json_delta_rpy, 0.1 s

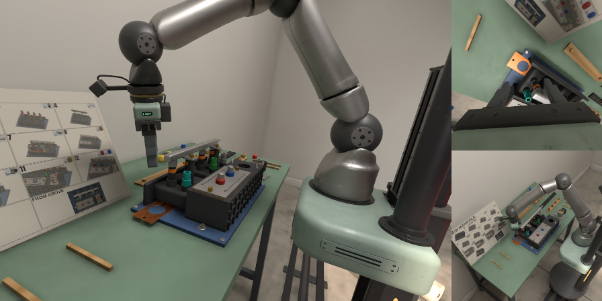R 461 270 157, -1 -17 -99, 65 -75 13, 70. Base. Camera 135 655 311, 35 -90 -26, -91 -39 12

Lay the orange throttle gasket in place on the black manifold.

{"arm": {"position": {"x": 2.3, "y": 8.8, "z": -8.5}, "rotation": {"roll": -0.7, "pitch": 2.0, "yaw": 9.2}}}
